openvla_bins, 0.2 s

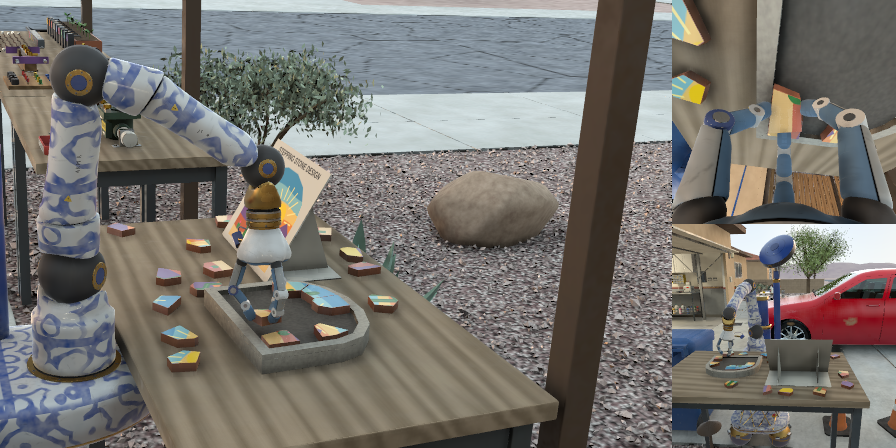R -122 152 1632, 0 99 16, 100 -2 9, 34, tips 0 -23 146, 24 14 146, -21 13 146. Base. Camera 709, 6 -95 -30

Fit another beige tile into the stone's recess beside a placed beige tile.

128 134 130 128 128 128 35 128 128 128 128 128 128 128 128 128 128 128 128
